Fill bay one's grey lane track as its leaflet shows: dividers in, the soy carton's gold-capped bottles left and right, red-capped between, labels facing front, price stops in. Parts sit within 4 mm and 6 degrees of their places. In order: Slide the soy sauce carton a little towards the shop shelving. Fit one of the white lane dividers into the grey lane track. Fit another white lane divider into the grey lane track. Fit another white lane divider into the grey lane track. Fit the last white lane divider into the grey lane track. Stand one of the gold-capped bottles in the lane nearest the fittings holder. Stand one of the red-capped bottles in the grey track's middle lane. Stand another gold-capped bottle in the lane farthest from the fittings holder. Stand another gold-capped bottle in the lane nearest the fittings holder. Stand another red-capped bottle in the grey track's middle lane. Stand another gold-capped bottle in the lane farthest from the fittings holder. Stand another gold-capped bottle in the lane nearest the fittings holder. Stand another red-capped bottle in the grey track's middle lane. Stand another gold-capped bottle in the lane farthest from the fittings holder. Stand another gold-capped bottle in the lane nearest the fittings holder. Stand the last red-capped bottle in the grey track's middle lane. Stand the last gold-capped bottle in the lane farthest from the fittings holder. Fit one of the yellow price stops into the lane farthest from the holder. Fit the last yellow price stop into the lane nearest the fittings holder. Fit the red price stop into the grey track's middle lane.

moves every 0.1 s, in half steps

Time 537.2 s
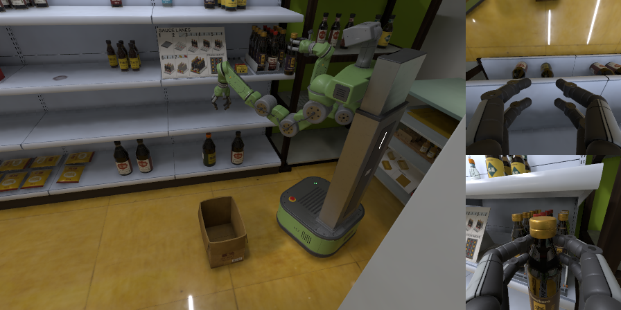C536 R593584663447503585585498553024t519481644i518520645m482532646r482469646e631659606 L484669610491598519402494481038t519527646i518472647m482472646r482527647e547641559

R517482520
hold
hold
hold
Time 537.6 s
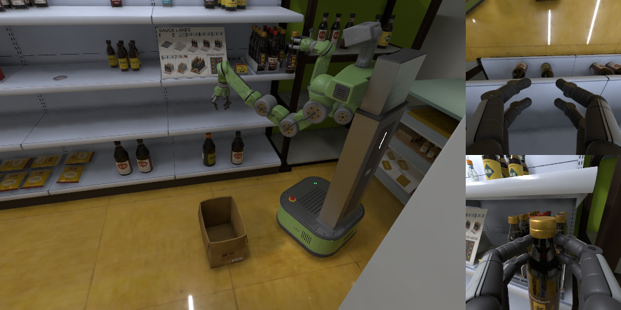C536 R594583665447502585585498553024t519481645i518520645m482532646r482469646e632658609 L484669610491598519402494481038t519527646i518472647m482472646r482527647e547641559

hold
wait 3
R505496496t500527487i499459476m499449472r499551473
hold
hold
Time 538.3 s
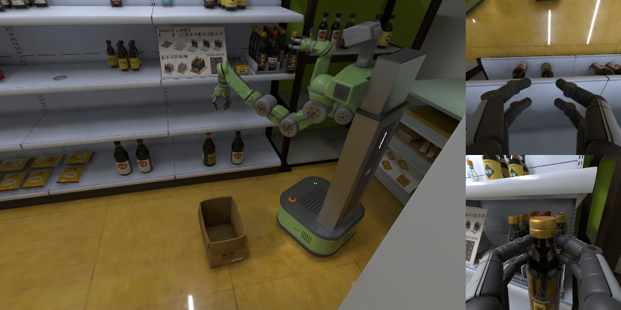C536 R594583664447502585585498553024t518480645i518520645m482532646r482469646e632658608 L484669610491598519402494481038t519527646i518472647m482472646r482527647e547641559

hold
R501496507500502500500
R498496520501502502500
R493496539501502504500
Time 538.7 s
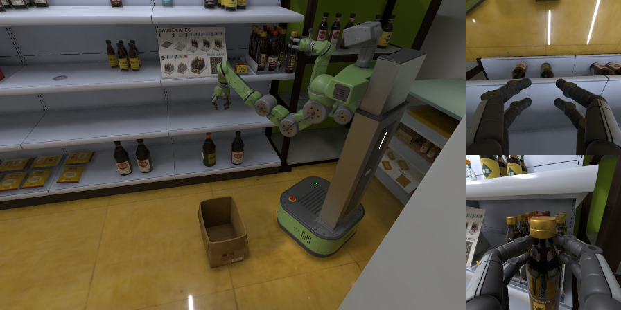C536 R593583667448502585585498552024t518480645i518520645m482532646r482469646e632658610 L484669610491598519402494481038t519527646i518472647m482472646r482527647e547641559

R491496555501504504500
R488496567
R485496572
R486494571
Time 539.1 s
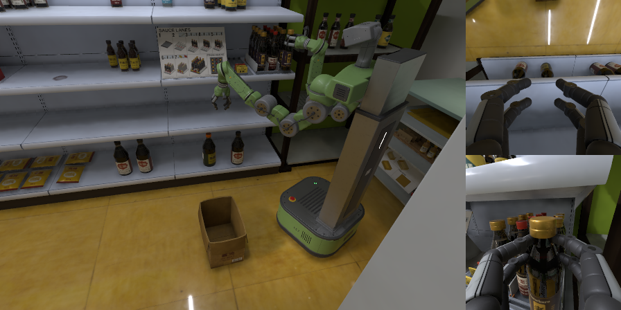C536 R590583680449501586586499551024t518480645i518520645m482532646r482469646e632657618 L484669610491598519402494481038t519527646i518472647m482472646r482527647e547641559

R490494563
R494496549
R494498536 L503496497
R496500527
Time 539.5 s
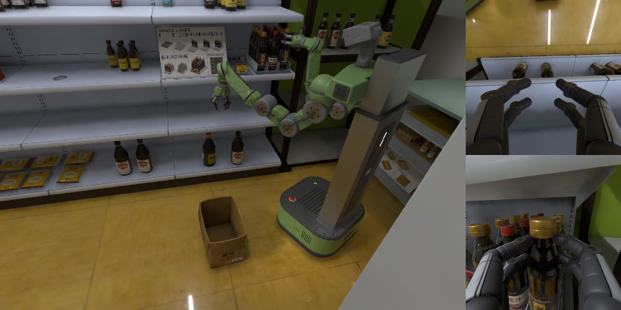C536 R587583692449501586586499551024t518480645i518520645m482532646r482469646e634656625 L484669610491598519402494481038t519527646i518472647m482472646r482527647e547641559

R497506521
R500516513
R503520503i499459477m499449472r499551473
R504516499
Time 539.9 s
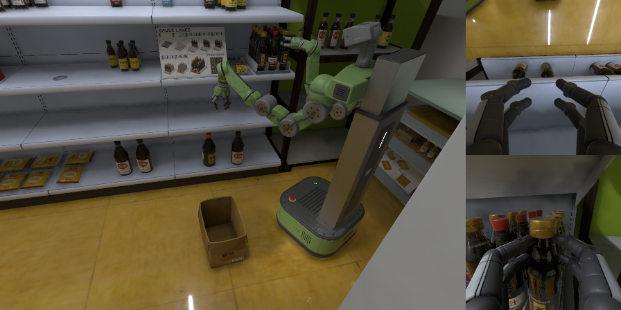C536 R586588696449501586586499551024t518480645i518520645m482532646r482469646e635659626 L484669610491598519402494481038t519527646i518472647m482472646r482527647e547641559

R503510497i499459477m499449472r499551473
Ri499459477m499449472r499551473
Ri499459477m499449472r499551473
R502500499i499459477m499449472r499551473
Ri499459477m499449472r499551473
Ri499459477m499449472r499551473
